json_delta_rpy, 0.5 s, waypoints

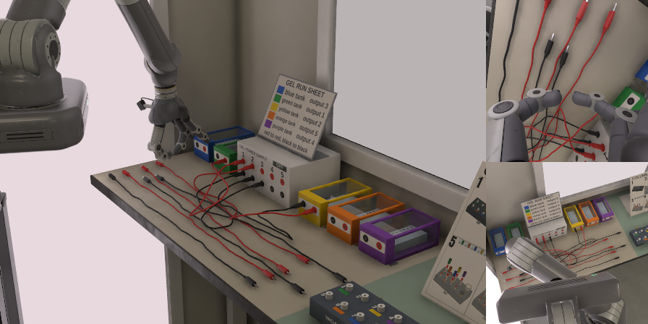R 358 436 864, 4 3 -100, 68 73 5, 15, tips 0 -20 158, 30 124 157, 0 18 161, -30 123 159. Base. Camera 293 -1493 1590, 13 92 -36, 99 -14 -1

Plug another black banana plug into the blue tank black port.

{"arm": {"position": {"x": -24.9, "y": 9.3, "z": -17.0}, "rotation": {"roll": 0.3, "pitch": 0.6, "yaw": -11.1}, "thumb": {"thumb_x": 0.0, "thumb_y": 0.2, "thumb_z": 0.1}, "index": {"index_x": 0.0, "index_y": 0.0, "index_z": -0.1}, "middle": {"middle_x": 0.0, "middle_y": 0.7, "middle_z": -0.4}, "ring": {"ring_x": 0.0, "ring_y": 2.2, "ring_z": -2.1}}, "base": {"forward": 0.1, "left": 0.0, "turn_left": 0.0}}
